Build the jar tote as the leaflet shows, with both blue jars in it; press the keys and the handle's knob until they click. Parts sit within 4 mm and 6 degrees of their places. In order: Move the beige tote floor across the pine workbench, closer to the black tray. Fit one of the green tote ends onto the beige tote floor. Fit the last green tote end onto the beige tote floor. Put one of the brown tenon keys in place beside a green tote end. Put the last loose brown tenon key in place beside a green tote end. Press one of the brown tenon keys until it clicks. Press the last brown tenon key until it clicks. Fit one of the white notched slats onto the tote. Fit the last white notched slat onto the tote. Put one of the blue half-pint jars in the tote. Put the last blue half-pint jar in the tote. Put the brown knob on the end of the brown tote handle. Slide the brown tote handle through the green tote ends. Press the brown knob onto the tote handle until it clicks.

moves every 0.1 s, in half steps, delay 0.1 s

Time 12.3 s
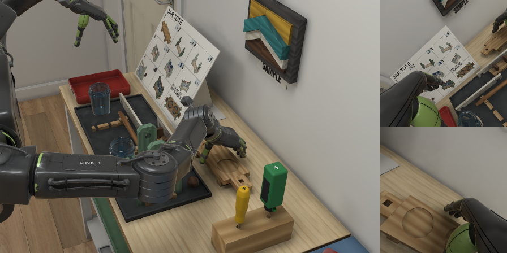C535 R530716521493599516588499547096t515488623i521606624m504606625r488607622l473602604e486660429 L434657583499600499405499467096t515512623i521394624m504394625r487393622l472396602e351648600

R502448475515504505500
R505444460525506508500
R506438451533506509500
R503436453535506509500
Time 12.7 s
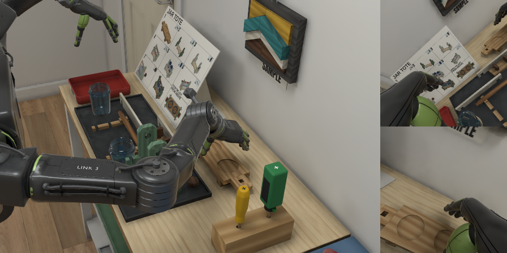C535 R530705516490595530590496543096t515488623i521606624m504606625r488607622l473602604e487657420 L434657583499600499405499467096t515512623i521394624m504394625r487393622l472396602e351648600

R502436454533506509500
R503442459531506508500
R502458469523506506500
R501472477515504505500
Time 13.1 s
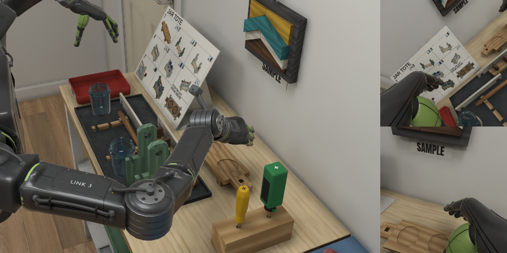C535 R531692508487584552592492537096t515488623i521606624m504606625r488607622l473602604e486657403 L434657583499600499405499467096t515512623i521394624m504394625r487393622l472396602e351648600

R500486487508502503500
hold
hold
hold
hold
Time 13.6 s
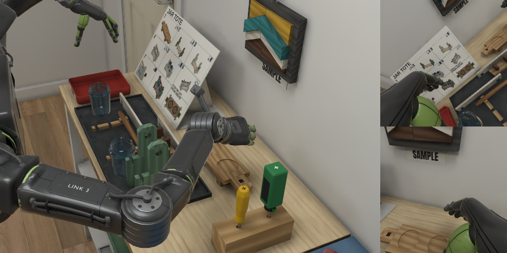C535 R531690506486582556593491536096t515488623i521606624m504606625r488607622l473602603e485658399 L434657583499600499405499467096t515512623i521394624m504394625r487393622l472396602e351648600

hold
R496496499502500501500
R493494502505500504500
R485490506510500509500
R478484510514500515500e499494496
R471480511518500521500e498496493
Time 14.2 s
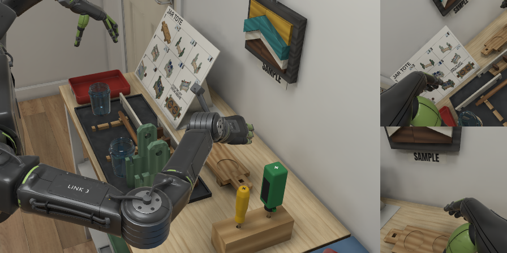C535 R529688508482578560593494535096t515488623i521606624m504606625r488607622l472603603e484658399 L434657583499600499405499467096t515512623i521394624m504394625r487393622l472396602e351648600

R466472514523502527500e498498493
R459466516529502533500e497498489
R454458518534502539500e496500486
R453450516536504544500e497502491
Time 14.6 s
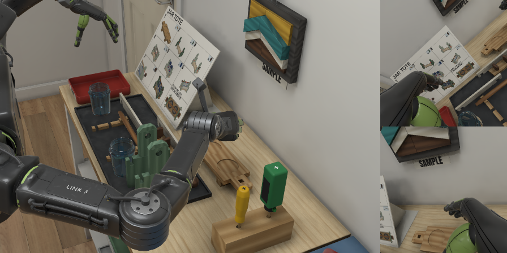C535 R521682512468560573594508534096t515488623i521606624m504606625r488607622l472603603e484657397 L434657583499600499405499467096t515512623i521394624m504394625r487393622l472396602e351648600

R453440516538504551500e496502488
R454434512541504556500e496504488
R456426506541504560500e494502481
R458418501543504567500e494498481
